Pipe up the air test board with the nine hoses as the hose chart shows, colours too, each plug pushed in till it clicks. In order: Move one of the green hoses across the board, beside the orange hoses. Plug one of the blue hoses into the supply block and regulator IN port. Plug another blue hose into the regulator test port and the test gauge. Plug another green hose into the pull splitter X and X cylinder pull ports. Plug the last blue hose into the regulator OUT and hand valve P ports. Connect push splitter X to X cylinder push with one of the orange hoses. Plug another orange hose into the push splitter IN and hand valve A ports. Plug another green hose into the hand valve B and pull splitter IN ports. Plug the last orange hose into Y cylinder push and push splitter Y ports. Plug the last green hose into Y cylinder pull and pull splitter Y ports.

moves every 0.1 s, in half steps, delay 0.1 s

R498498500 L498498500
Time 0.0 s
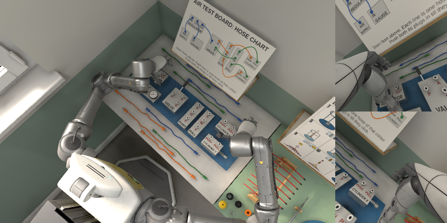C571 R563770313500600500557500582104t509490633i525612635m507613635r489613631e568747212 L475771392500600500443500418104t509510633i525388635m506387635r489387631e393777383

Li499500500m500502500
Li497500500m499521498r499511501
Li494500500m498547484r499545493
Li493500500m500557458r500563468
Lm501540455r501552444
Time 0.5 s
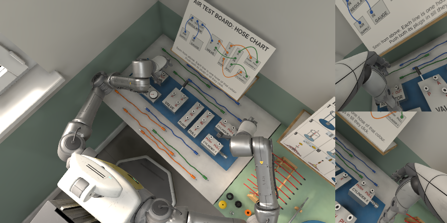C571 R563770313500600500557500582104t509490633i525612635m507613635r489613631e568747212 L475771392500600500443500418087t509510633i520388635m505425625r487420629e393777383

Lm502516469r502523451
Lm501504488
Lm500501493r500499492
Lm500500495
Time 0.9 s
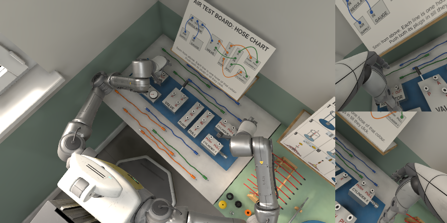C571 R563770313500600500557500582104t509490633i525612635m507613635r489613631e568747212 L475771392500600500443500418073t509510633i517389635m507453585r489457573e393777383

Ri499500500m500498500 Lr500500499
Ri497500500m499479498r500489501
Ri494500500m498453484r499455493
Ri493500499m500443458r499437468
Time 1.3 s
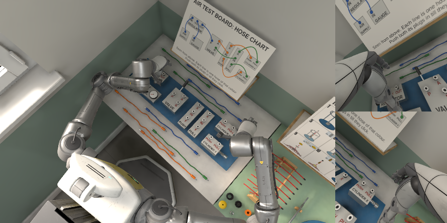C571 R563770313500600500557500582099t509490633i523612635m506598634r489605632e568747212 L475771392500600500443500418073t509510633i517389635m507453581r489457571e393777383

Rm501460454r500448443
Rm502484469r500477451
Rm501496488r501496478
Rm500499493r501500493
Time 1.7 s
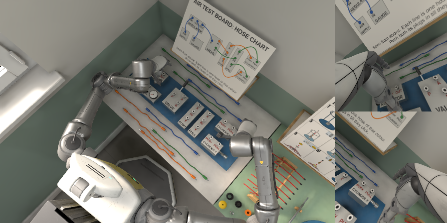C571 R563770313500600500557500582074t509490633i517612634m506547586r488543575e568747212 L475771392500600500443500418073t509510633i517389635m507453581r489457571e393777383

Rm500500495r501501497
hold
hold
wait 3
Rt501505501i500491502 L504512489506500499500t501495501i500503501e493496503
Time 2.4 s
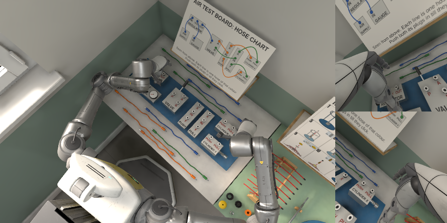C571 R563770313500600500557500582073t509490633i517612634m507547580r489544572e568747212 L475771392500600500443500418073t509510633i517389635m507453581r489457571e393777383

Rt501508501i499488502 L512526478512500500500t501492501i499507501e487490506
Rt502510500i500487501 L517542463515498499500t502490500i500510500e482486507
Rt502510500i500489499 L515552452515498499500t502490500i500510500e480484508
R496498499t502510499i500490495 L512558451513498498500t502490499i500509498e482482509
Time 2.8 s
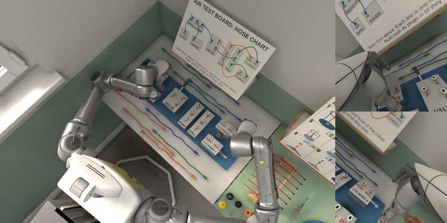C571 R563770313500600500557500582059t510498634i516600636m507547580r489544572e568747212 L478776388500600507444506418060t510502634i516397636m507453581r489457571e391775384

Rt502510496i500490492 L508552459511498498500t502490496i500509495e486476509
Rt502510493i500491490 L506542467509498498500t503490493i500510492e495476507
Rt502510490i500491493 L505532476506500499500t503490490i500509490e497482506
Rt502509492i500491496 L501518486t502491492i500509493e500490502
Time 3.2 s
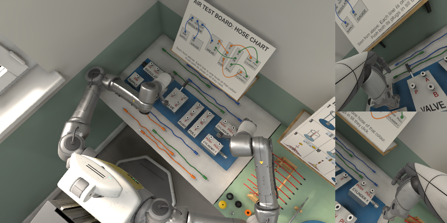C571 R563770313500600500557500582038t513512630i517585627m507547580r489544572e568747212 L480787380500599516445514417040t513488630i517411630m507453581r489457571e389771385

Rt502510496i500496499 L499506496t502491496i501509497e498496502
Ri500497500 Lt501493498i501510499
Rt501505500i500497500 Lt501495500
Rt499499502i501492498m500500499r500500499 Lt500497500i500505500
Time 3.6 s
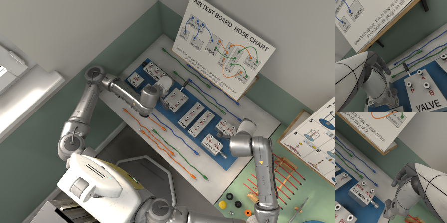C571 R563770313500600500557500582024t515523623i517578624m507547580r489544572e568747212 L481790378500599517445515418024t515478622i517422624m507453581r489457571e389769386

Rt499493501i500499500m500500499 Lt500496500i500504500
R496496497t500497499i500501500m500500501 L496498499
R494496497t500500498m500500501 L494496499t501495500
Rt501503499r500500501 Lt500498499i500503499
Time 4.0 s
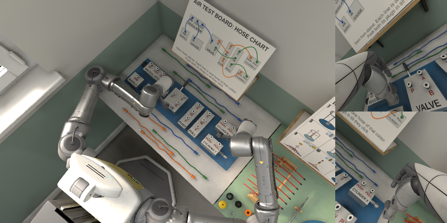C571 R563770313500600500557500582024t515520623i517575623m507547580r489544571e568747212 L481790378500599517445514418015t516472622i518429624m507453580r489457571e389769386

R496496499t501505499 Lt501491497i502510496m500500497r500500498
Rt501511498i502490497m500500498r500500499 Lt500499500i500501500m500500499r501500500
Rt500501500i500499500m500500499r500499500 Lt500494500i501504499m500500499r500500499
Rt500502500i500499500 Lt499503502i499495502m500500502r500500501
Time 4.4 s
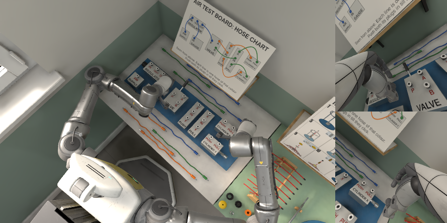C571 R563770313500600500557500582017t516527622i518573623m507547580r489544571e568747212 L480790378500599517445514418006t517466621i519435622m507453578r489457570e389769386

Rt500498501i499505502m500500501r500500501 B501500500
B503500500
Lt500501500 B505500501
Rt500499500 B507500501
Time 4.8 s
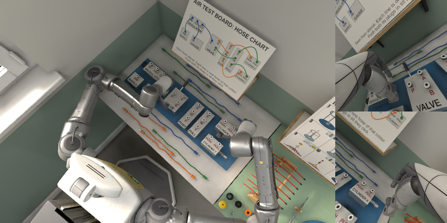C571 R563770313500600500557500582017t516527622i518574624m507547580r489543572e569747213 L480789379501599517445514418010t517468622i518430623m507453580r489457571e389769386

L498500500 B508500501
B509500501
B510500501
B510500501
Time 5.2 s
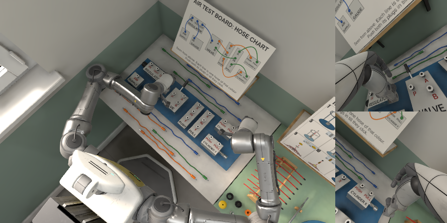C571 R565770317500600500556500583018t516526622i518575624m507547580r489543572e571747216 L482790381500599517445514418010t517468622i518430624m507453580r489457571e390769389

B510500501
B511500502
B511500502
B510499501
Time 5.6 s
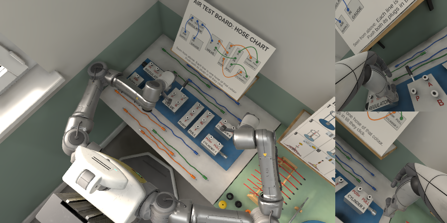C571 R567770320500600500556500583018t516526622i518575624m507547580r489543572e573747220 L484790385500599517445514418010t517468622i518430624m507453580r489457571e392769392

B509499501
B508500501
B507500501
B506500501
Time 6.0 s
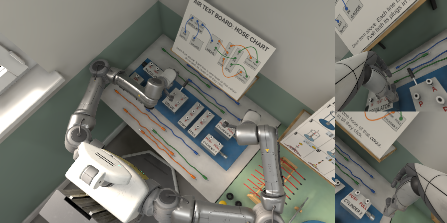C571 R569770324500600500556500583018t516526622i518575624m507547580r489543572e576747223 L486790388500599517446514417010t517468622i518430624m507453580r489457571e394769395

B504500501
R498498500
hold
hold
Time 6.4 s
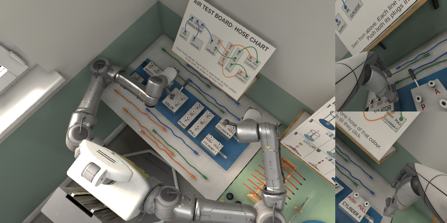C571 R570770326500600500556500583018t516526622i518575624m507547580r489543572e577747225 L487790390500599517446514417010t517468622i518430624m507453580r489457571e395769397

hold
hold
hold
hold
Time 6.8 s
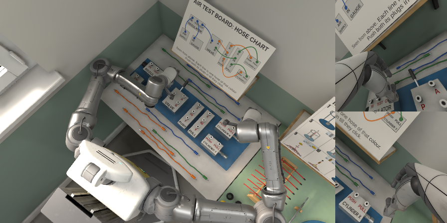C571 R570770326500600500556500583018t516526622i518575624m507547580r489543572e577747225 L486790390500599517446514417010t517468622i518430624m507453580r489457571e395769397

hold
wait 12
L518500489498504502500e518482501
L541502477493508503500e536468501
L564508466491514506500e558474495
